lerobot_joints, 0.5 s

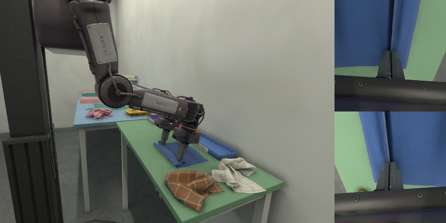R joints 9 -4 -3 69 -30 -93 -55, 418 -138 24, -26 1 -97, 97 -1 -26, 2. L joints 16 -8 -14 58 -40 -89 -34, 417 38 24, -26 0 -97, -97 0 26, 2. Torso joints 871. Base. Camera 58 -721 365, 43 88 -21, 90 -44 3
{"right_j1.pos": 8.7, "right_j2.pos": -3.6, "right_j3.pos": -3.5, "right_j4.pos": 68.8, "right_j5.pos": -30.0, "right_j6.pos": -92.8, "right_j7.pos": -54.9, "right_grip.pos": 2, "left_j1.pos": 15.9, "left_j2.pos": -7.9, "left_j3.pos": -14.1, "left_j4.pos": 57.7, "left_j5.pos": -40.1, "left_j6.pos": -89.1, "left_j7.pos": -33.9, "left_grip.pos": 2, "t1.pos": 870.9, "forward.pos": 0.0, "left.pos": 0.0, "turn_left.pos": 0.0}

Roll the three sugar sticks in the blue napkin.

{"right_j1.pos": 4.6, "right_j2.pos": 1.1, "right_j3.pos": -9.6, "right_j4.pos": 74.7, "right_j5.pos": -28.7, "right_j6.pos": -83.9, "right_j7.pos": -51.6, "right_grip.pos": 14, "left_j1.pos": 12.5, "left_j2.pos": -1.8, "left_j3.pos": -23.7, "left_j4.pos": 65.4, "left_j5.pos": -37.2, "left_j6.pos": -80.4, "left_j7.pos": -30.2, "left_grip.pos": 14, "t1.pos": 870.9, "forward.pos": 0.0, "left.pos": 0.1, "turn_left.pos": 0.0}
